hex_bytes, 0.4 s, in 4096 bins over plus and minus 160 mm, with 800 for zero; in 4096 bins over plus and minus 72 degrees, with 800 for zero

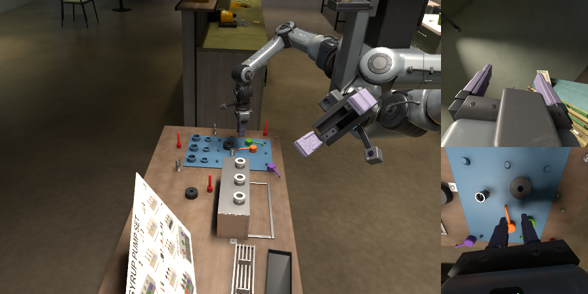R 122 862 1523, 0 100 0, -20 0 98, 30. L 168 258 476, -52 -22 -82, -58 80 16, 94. Base. Camera 1748, 2 53 85, 100 -3 0

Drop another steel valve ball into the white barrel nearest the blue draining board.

6DFC4A999800800800ADF800800800800800800000800800800
